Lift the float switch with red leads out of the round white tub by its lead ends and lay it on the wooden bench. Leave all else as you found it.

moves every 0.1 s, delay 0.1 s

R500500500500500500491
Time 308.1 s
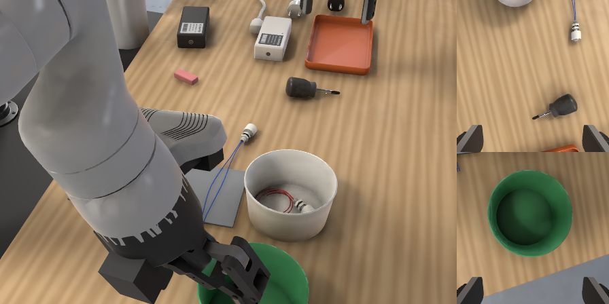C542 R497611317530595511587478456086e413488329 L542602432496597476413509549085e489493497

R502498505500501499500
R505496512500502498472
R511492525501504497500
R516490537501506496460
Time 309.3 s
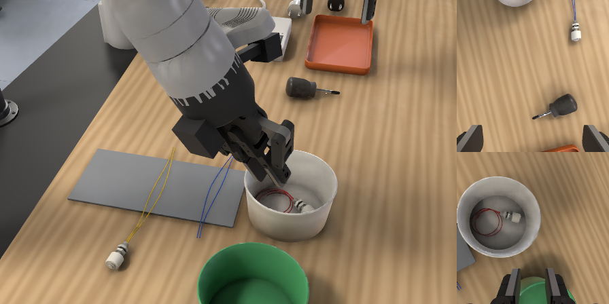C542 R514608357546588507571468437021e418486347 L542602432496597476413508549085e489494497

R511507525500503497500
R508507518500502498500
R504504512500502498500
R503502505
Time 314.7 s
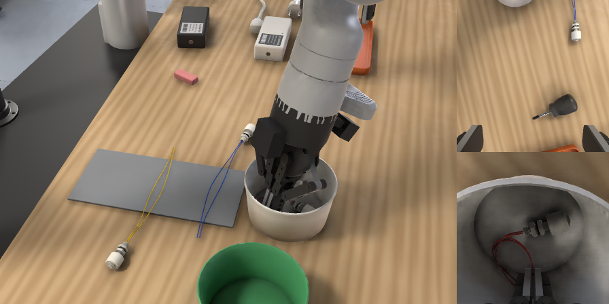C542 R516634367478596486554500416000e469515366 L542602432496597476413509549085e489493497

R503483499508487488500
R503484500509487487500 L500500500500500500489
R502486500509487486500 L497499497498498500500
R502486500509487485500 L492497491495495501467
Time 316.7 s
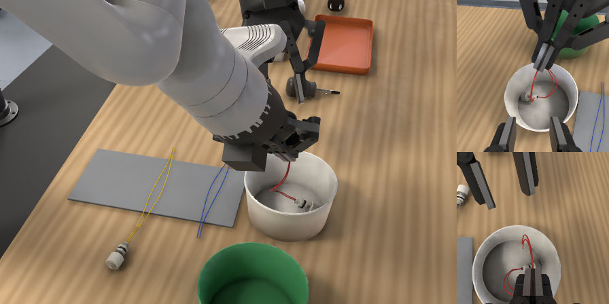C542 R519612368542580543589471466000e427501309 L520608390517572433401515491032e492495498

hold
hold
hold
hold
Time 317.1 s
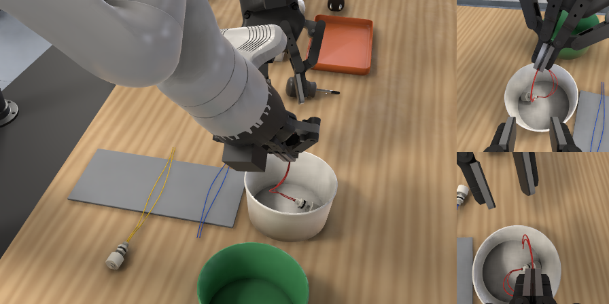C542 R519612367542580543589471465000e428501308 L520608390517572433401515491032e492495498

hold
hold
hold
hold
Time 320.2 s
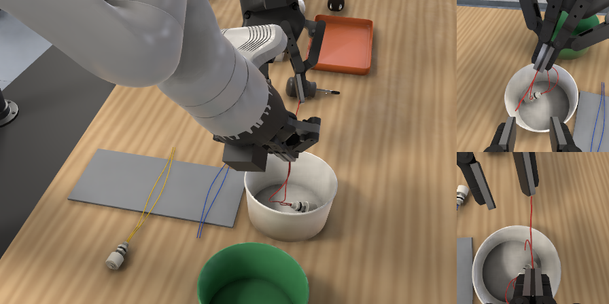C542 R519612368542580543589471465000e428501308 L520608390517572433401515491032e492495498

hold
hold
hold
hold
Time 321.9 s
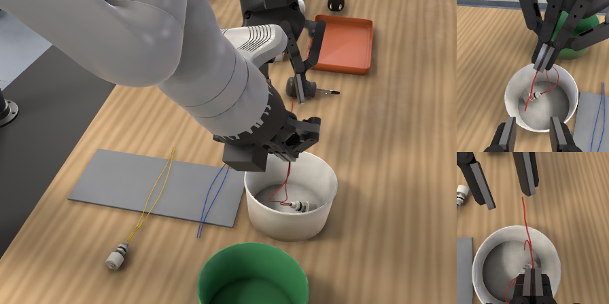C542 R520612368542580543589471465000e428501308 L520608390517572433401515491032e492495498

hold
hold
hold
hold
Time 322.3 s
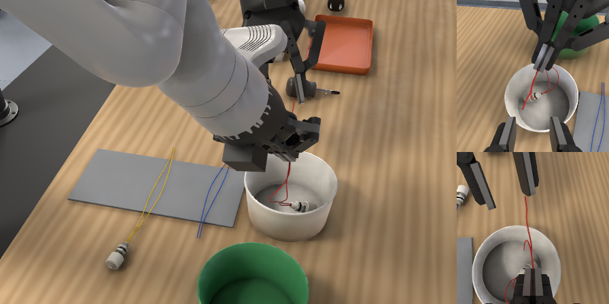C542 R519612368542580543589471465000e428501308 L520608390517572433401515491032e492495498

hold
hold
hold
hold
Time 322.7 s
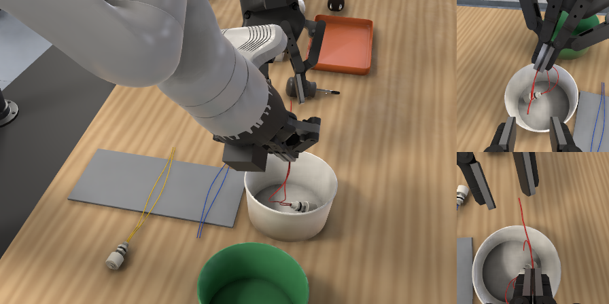C542 R520612368542580543589471465000e428501308 L520608390517572433401515491032e492495498

hold
hold
hold
hold
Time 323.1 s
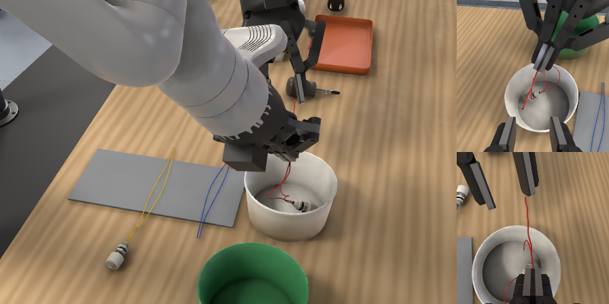C542 R519612368542580543589471465000e428501308 L520608390517572433401515491032e492495498

hold
hold
hold
hold
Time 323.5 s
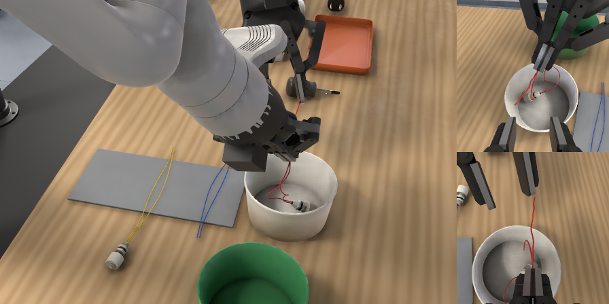C542 R519612368542580543589471465000e428501308 L520608390517572433401515491032e492495498

hold
hold
hold
hold
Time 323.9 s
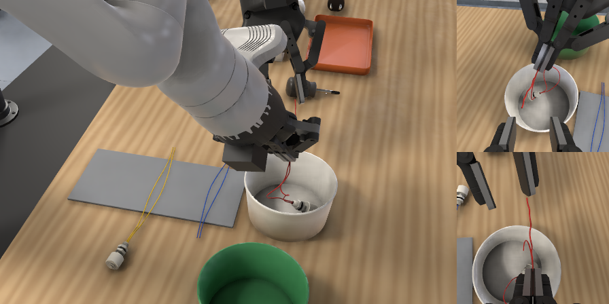C542 R519612368542580543589471465000e428501308 L520608390517572433401515491032e492495498

hold
hold
hold
hold
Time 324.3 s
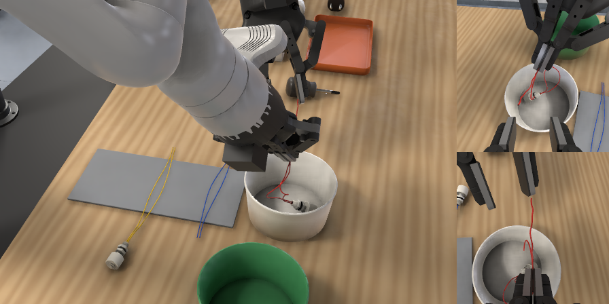C542 R520612368542580543589471465000e428501308 L520608390517572433401515491032e492495498

hold
hold
hold
hold
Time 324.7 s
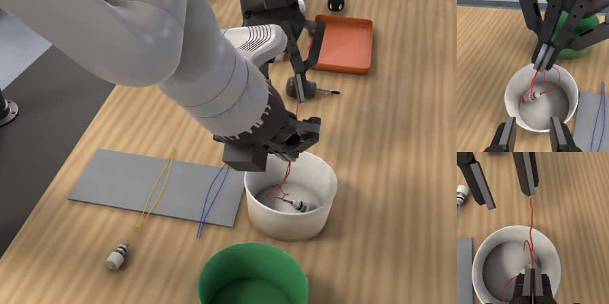C542 R520612368542580543589471465000e428501308 L520608390517572433401515491032e492495498

hold
hold
hold
hold
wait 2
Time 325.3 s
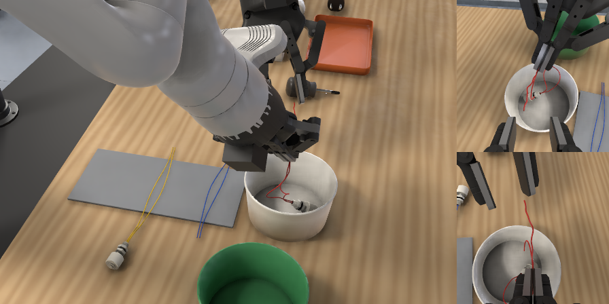C542 R519612368542580543589471465000e428501308 L520608390517572433401515491032e492495498

hold
hold
hold
hold
hold
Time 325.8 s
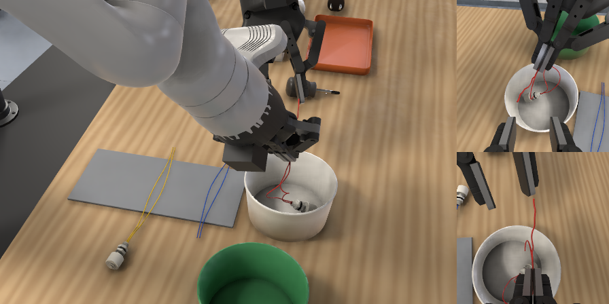C542 R519612368542580543589471465001e428501308 L520608390517572433401515491032e492495498

hold
hold
hold
hold
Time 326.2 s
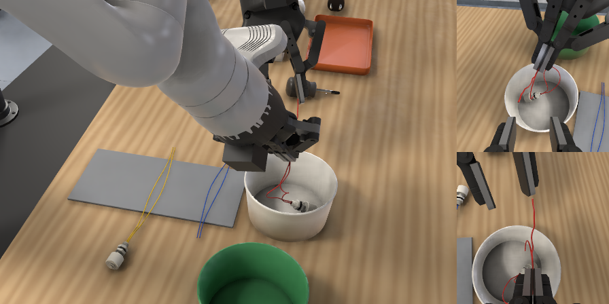C542 R520612368542580543589471465001e428501308 L520608390517572433401515491032e492495498

hold
hold
hold
hold
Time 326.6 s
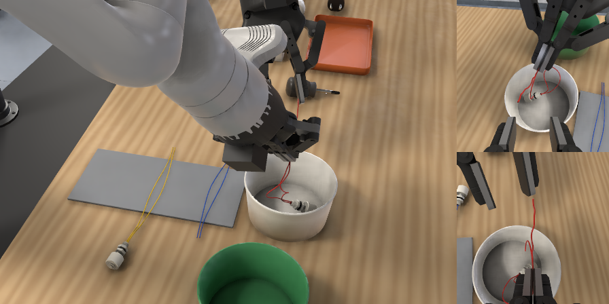C542 R519612368542580543589471465001e428501308 L520608390517572433401515491032e492495498

hold
hold
hold
hold
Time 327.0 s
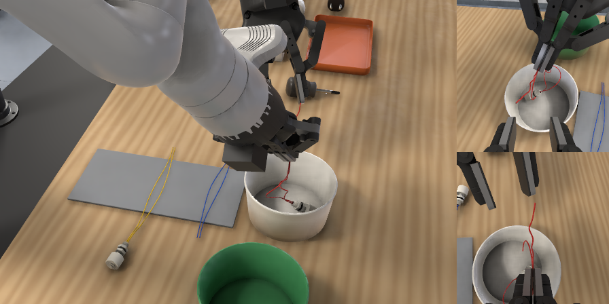C542 R519612368542580543589471465001e428501308 L520608390517572433401515491032e492495498

hold
hold
hold
hold
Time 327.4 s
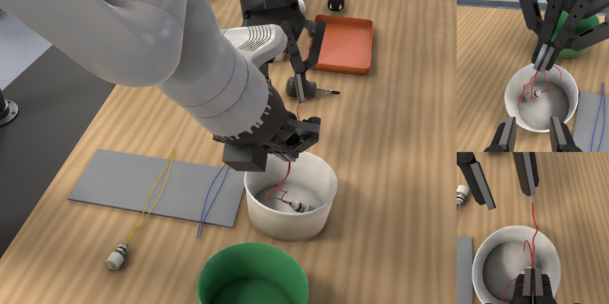C542 R519612368542580543589471465001e428501308 L520608390517572433401515491032e492495498

hold
hold
hold
hold
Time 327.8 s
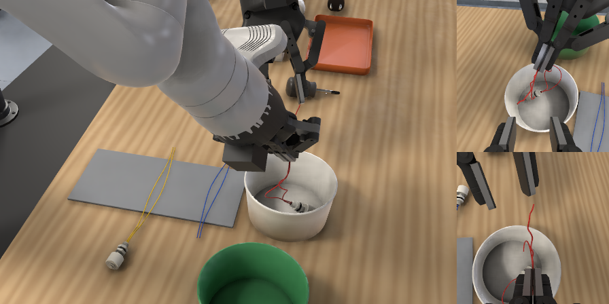C542 R520612368542580543589471465001e428501308 L520608390517572433401515491032e492495498

hold
hold
hold
hold
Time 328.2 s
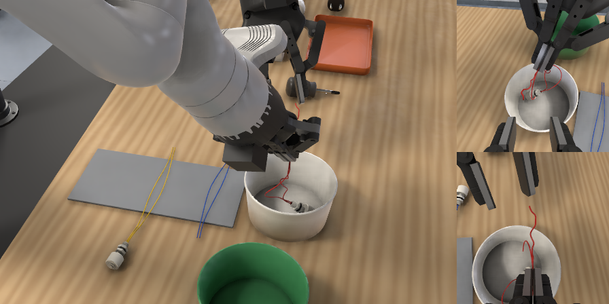C542 R520612368542580543589471465001e428501308 L520608390517572433401515491032e492495498

hold
hold
hold
hold
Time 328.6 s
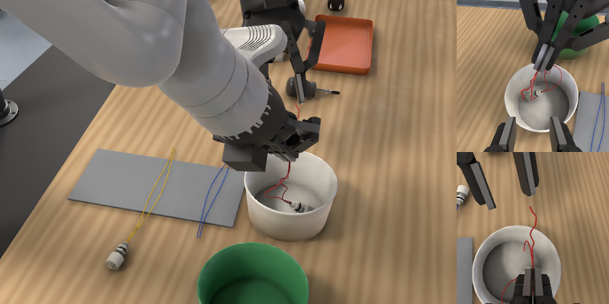C542 R519612368542580543589471465001e428501308 L520608390517572433401515491032e492495498

hold
hold
hold
hold
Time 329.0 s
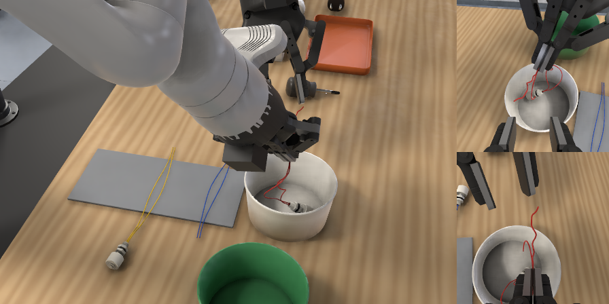C542 R519612368542580543589471465000e428501308 L520608390517572433401515491032e492495498

hold
hold
hold
hold
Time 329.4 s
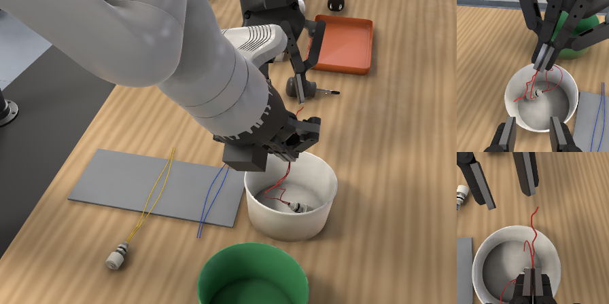C542 R519612368542580543589471465001e428501308 L520608390517572433401515491032e492495498

hold
hold
hold
hold
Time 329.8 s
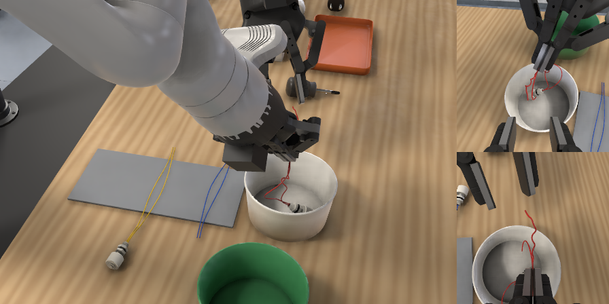C542 R519612368542580543589471465001e428501308 L520608390517572433401515491032e492495498

hold
hold
hold
hold
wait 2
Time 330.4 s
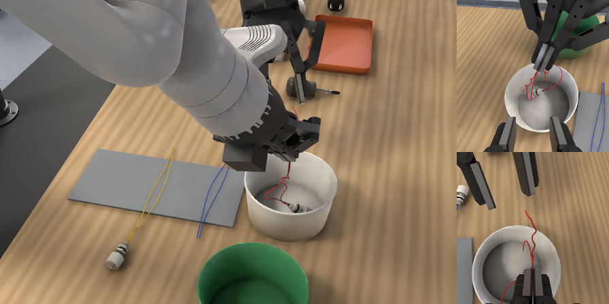C542 R519612368542580543589471465000e428501308 L520608390517572433401515491032e492495498

hold
hold
hold
hold
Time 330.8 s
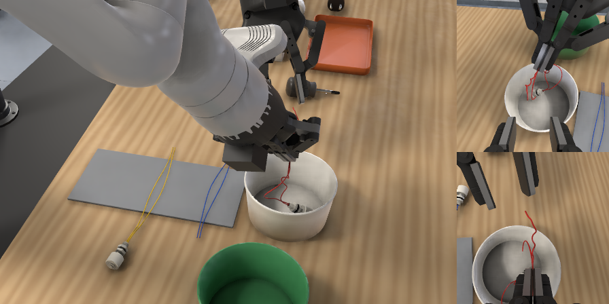C542 R519612368542580543589471465000e428501308 L520608390517572433401515491032e492495498

hold
hold
hold
hold
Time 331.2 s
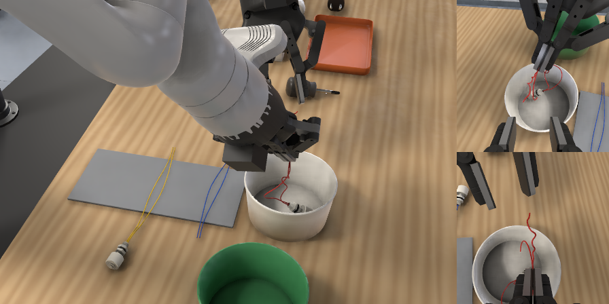C542 R519612368542580543589471465000e428501308 L520608390517572433401515491032e492495498

hold
hold
hold
hold
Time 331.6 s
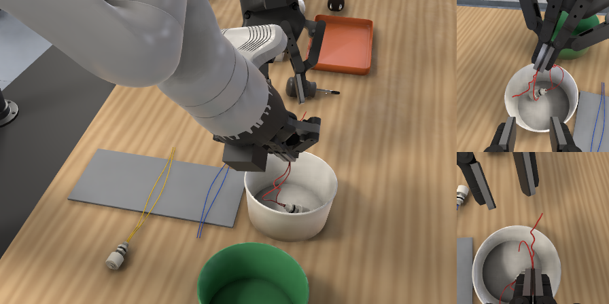C542 R520612368542580543589471465001e428501308 L520608390517572433401515491032e492495498

hold
hold
hold
hold
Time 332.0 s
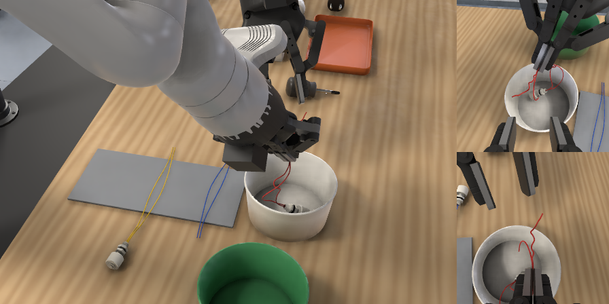C542 R520612368542580543589471465001e428501308 L520608390517572433401515491032e492495498

hold
hold
hold
hold
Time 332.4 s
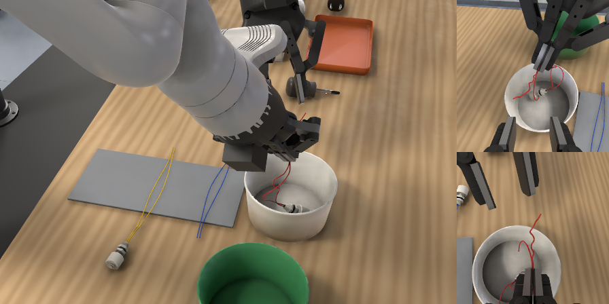C542 R519612368542580543589471465001e428501308 L520608390517572433401515491032e492495498

hold
hold
hold
hold
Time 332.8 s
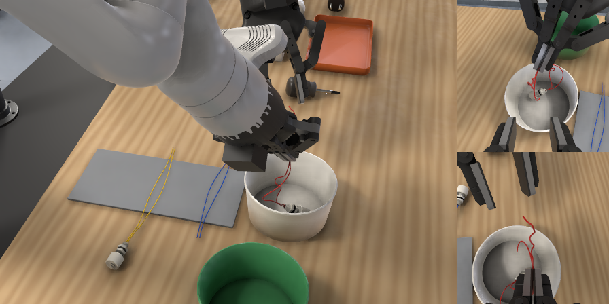C542 R519612368542580543589471465000e428501308 L520608390517572433401515491032e492495498

hold
hold
hold
hold
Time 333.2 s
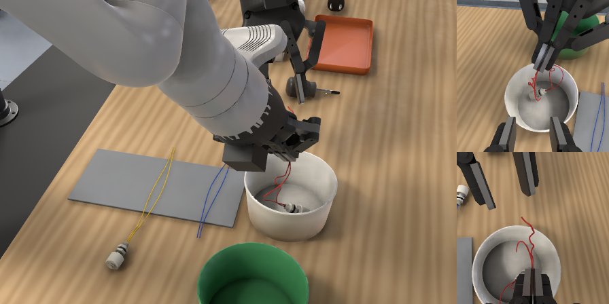C542 R520612367542580543589471465001e428501308 L520608390517572433401515491032e492495498

hold
hold
hold
hold
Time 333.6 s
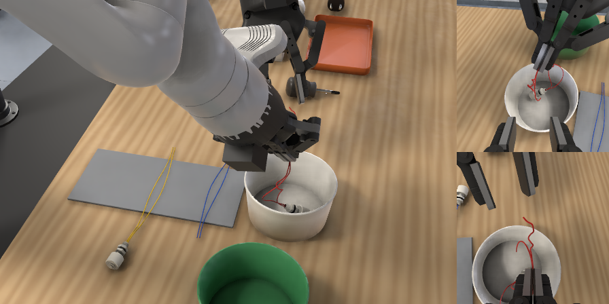C542 R519612368542580543589471465001e428501308 L520608390517572433401515491032e492495498

hold
hold
hold
hold
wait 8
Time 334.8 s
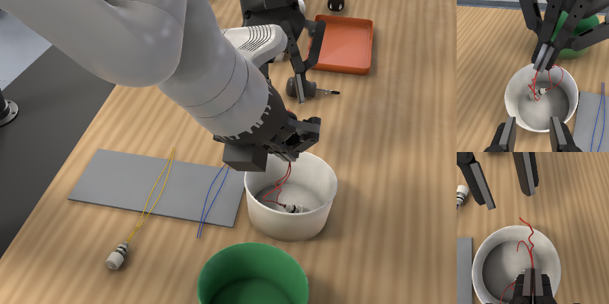C542 R519612368542580543589471465001e428501308 L520608390517572433401515491032e492495498

hold
hold
hold
hold
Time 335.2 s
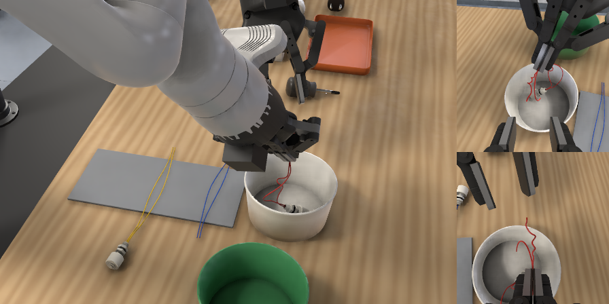C542 R519612368542580543589471465001e428501308 L520608390517572433401515491032e492495498

hold
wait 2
L501499498501502503509
L503497495503504507500
L504496494504505508500e493500485
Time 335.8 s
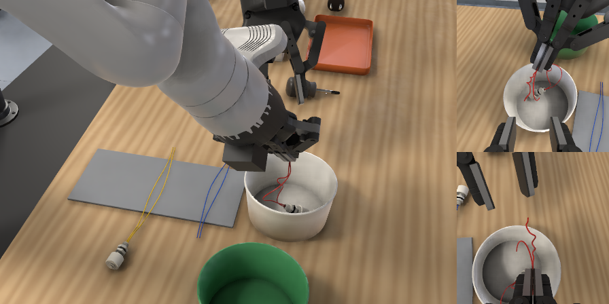C542 R520612368542580543589471465001e428501308 L521608389513573433401511493032e490494495

L503498493505506509500e505505487
L504501493505507510500e514510487
L504502491505507510500e520514486
L503507487505507511500
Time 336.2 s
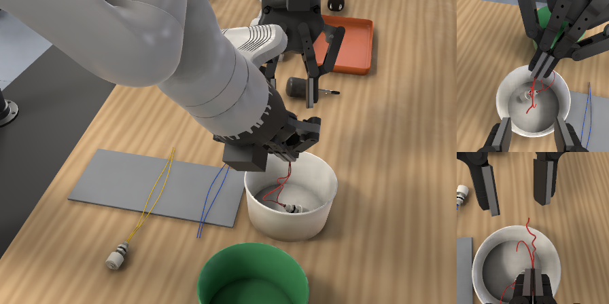C542 R520612367542580543589471465001e428501308 L522607386498578437400499502041e492496491

L501511484505506510500
L500514486504504506500
L498511489501502503500
L498509493
